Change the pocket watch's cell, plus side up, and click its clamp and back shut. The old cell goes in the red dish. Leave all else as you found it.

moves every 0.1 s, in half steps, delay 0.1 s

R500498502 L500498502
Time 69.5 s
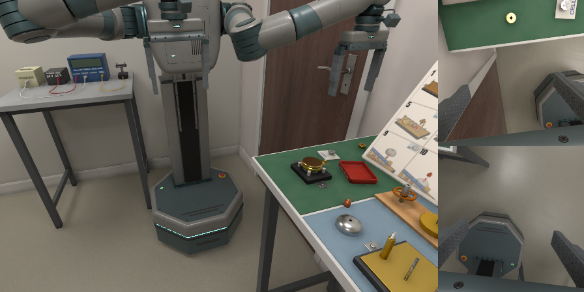C529 R470547419500600500405500469128e389498407 L599557440500600500405500468128e519517444

B500500495
B500500483
L498498502 B500500467
B500500451
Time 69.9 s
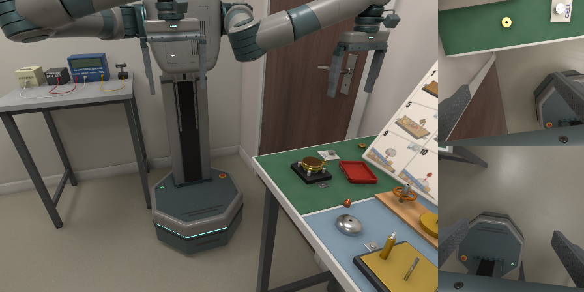C529 R467547418500600500404500471128e386498408 L597557436500600500404500471128e517517443

B500500439
B500500431
B500500428
B500500429
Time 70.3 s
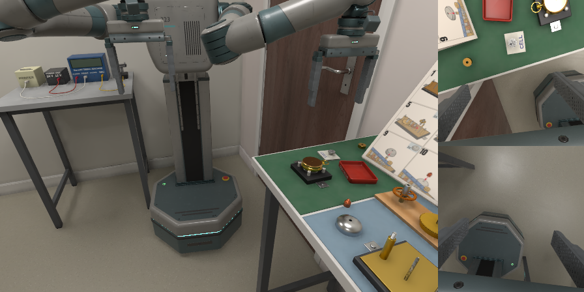C529 R444547418500600500401500489128e365498421 L574557413500600500401500489128e499517434

R501498504 B500500435
B500500445
B500500459
B500500476
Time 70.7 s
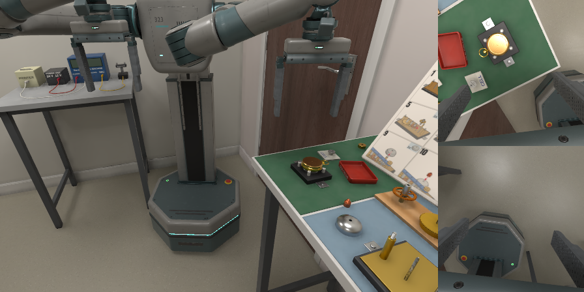C529 R421547422500600500400500506128e342498440 L548557394500600500400500506128e477517428

hold
hold
hold
hold
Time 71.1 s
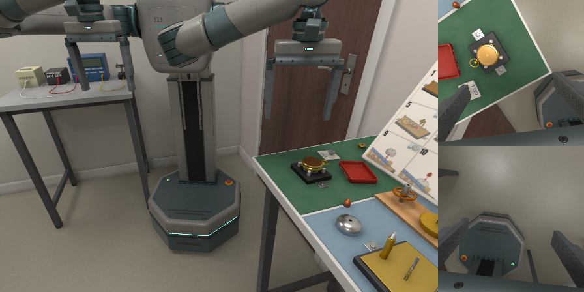C529 R418547423500600500400500509128e338498445 L545557392500600500400500509128e472517427

hold
L502496500500514500460e502484498
L505494495500530500460e498470498
L509490493500542500460
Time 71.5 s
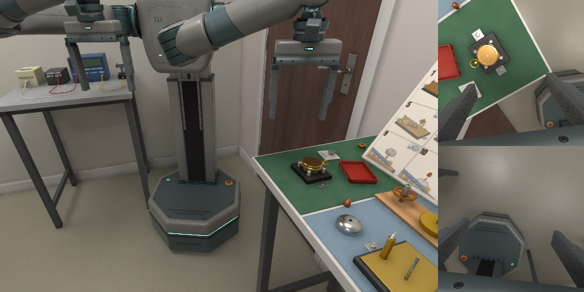C529 R418547423500600500400500509128e338498445 L545557392500600500401500512092e472517427

L509490493500546500478
L511490492500546500500
L511492492500548500500
L511490492500548500500e511478494
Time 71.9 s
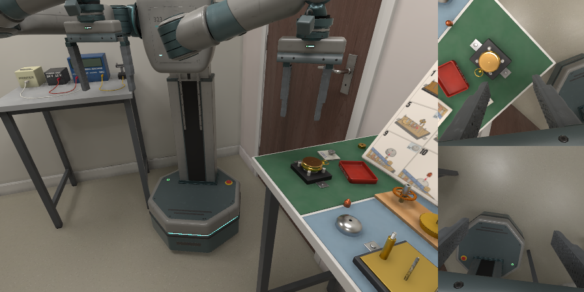C529 R418547423500600500400500509128e338498445 L546556390500600500407500536066e473513426

L509490493500548500500e504468497
L509488493500546500500e504464497
L509488493498546500500
L509490493500546500500
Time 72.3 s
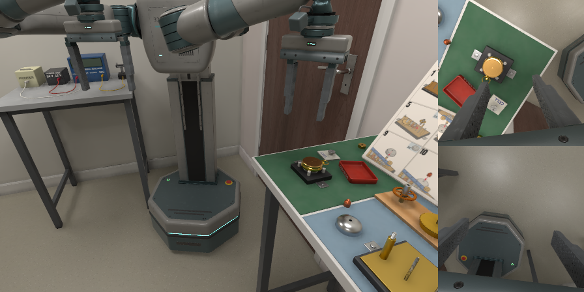C529 R418546423500600500400500509128e338498445 L548554388500600500420500560066e474508425

L509490491500546500500
L509490491500546500500
L509490493500546500500
L509490493498548500500
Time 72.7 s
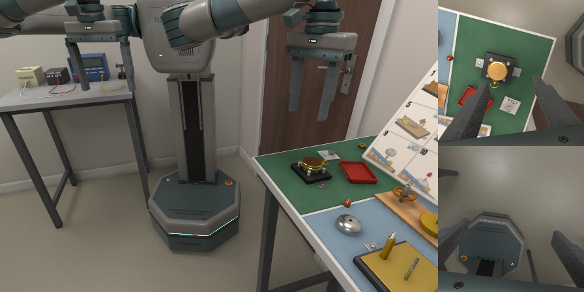C529 R418547423500600500400500509128e338498445 L549553387500600500438500579066e476506425

L509490493500548500500
L511490492500546500500
L509492493500544500500
L507494495500532500500
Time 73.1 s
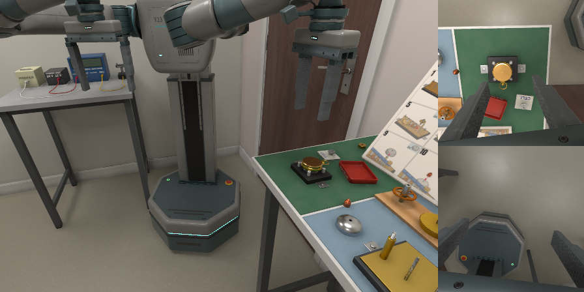C529 R418547423500600500400500509128e338498445 L550552385500600500461500592066e478506424

hold
hold
hold
hold
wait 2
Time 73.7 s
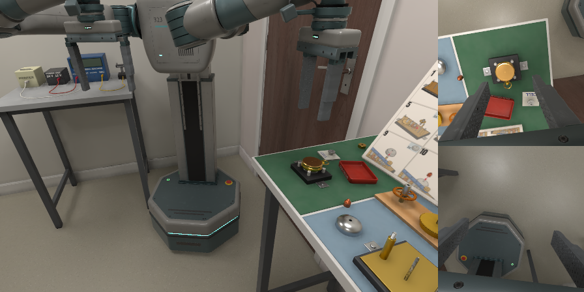C529 R418547423500600500400500509128e338498445 L551551384500600500471500596066e479506424

L501496504
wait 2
L502514502
L506534499
L512564496
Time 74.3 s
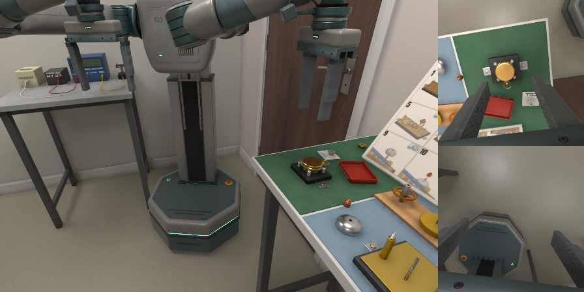C529 R418547423500600500400500509128e338498445 L551552384500600500471500596066e479506424

L515588494498498502500
L517602491e516552498
L517604491
L515586492
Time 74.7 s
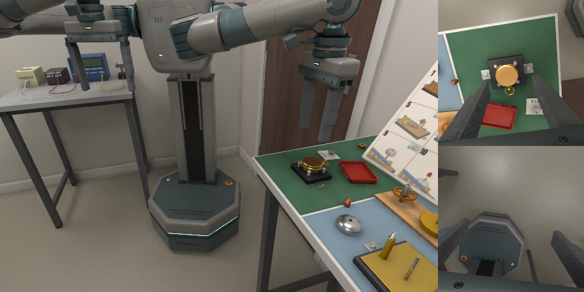C529 R418547423500600500400500509128e338498445 L553566383499600500471500596066e480513423

L511566494
L506538497
hold
hold
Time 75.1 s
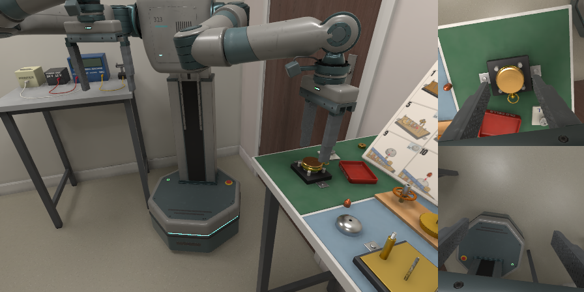C529 R418547423500600500400500509128e338498445 L555577382499600500471500596066e482519423

hold
L500498502
hold
L500508502500500500494
L502524502
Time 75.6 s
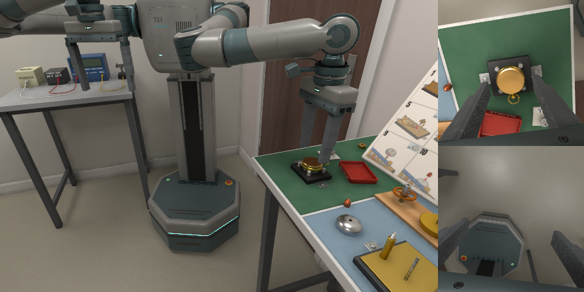C529 R418547423500600500400500509128e338498445 L555577381500600500470500596065e482520424

L502536502
L500538502
L500530502
hold
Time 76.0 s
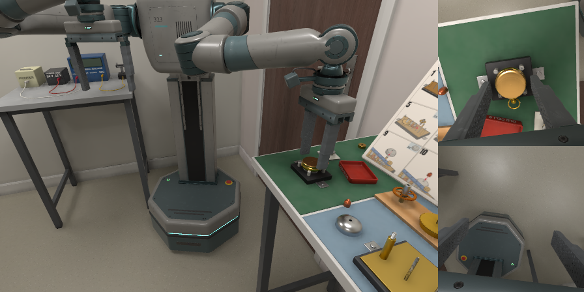C529 R418547423500600500400500509128e338498445 L555582381499600500470500596060e482522424

L500506502
hold
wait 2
L500498502500500500460
L500498502500500500460
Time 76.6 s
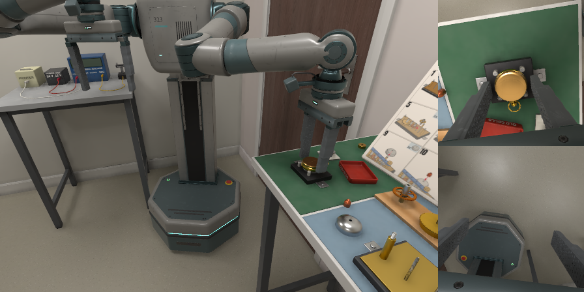C529 R418547423500600500400500509128e338498445 L555584381500600500470500596060e482524424

L500498502500500500460
L500498502500500500490
L500496502500500500490
L502494500500500500490
L502490498502500500500
L502488498
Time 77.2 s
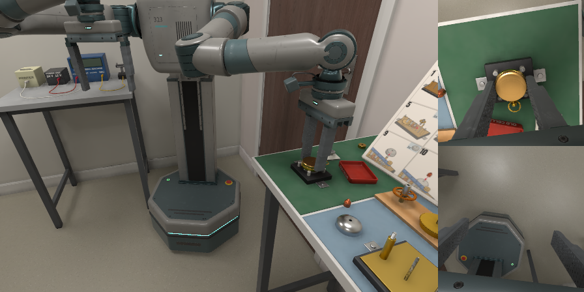C529 R418547423500600500400500509128e338498445 L555584381499600500470500596047e482524424

L502488498504500501500
L502494500504500501500
L502494502504500501500
L500494502
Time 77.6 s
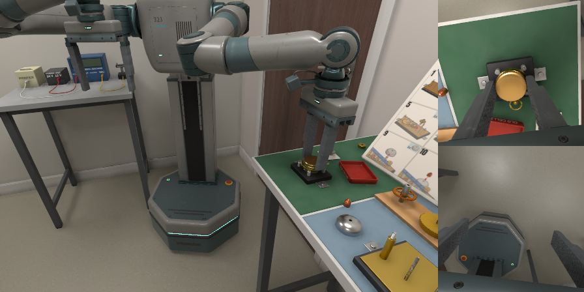C529 R418547423500600500400500509128e338498445 L555582381499600502470498595047e484523424

hold
hold
hold
L497484494
L491472481498500500500
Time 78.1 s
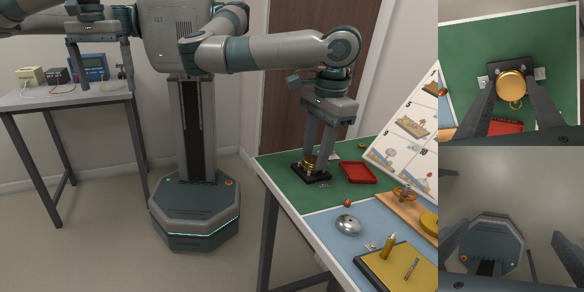C529 R418547423500600500400500509128e338498445 L555582381499600503471497596047e484523423

L476468451496500499500
L464480423
L455508406496500499500e514488496
L457534405496500499500
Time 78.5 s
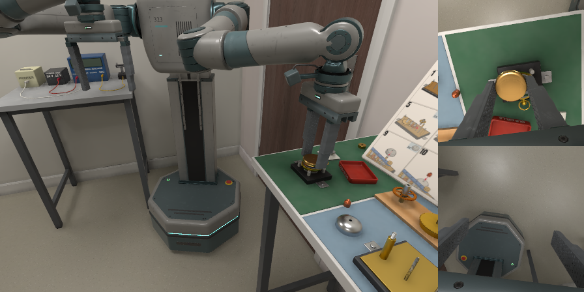C529 R418547423500600500400500509128e338498445 L552578374499600502470498596047e484520423

L469556432
L484566462
L494560487
L498546498
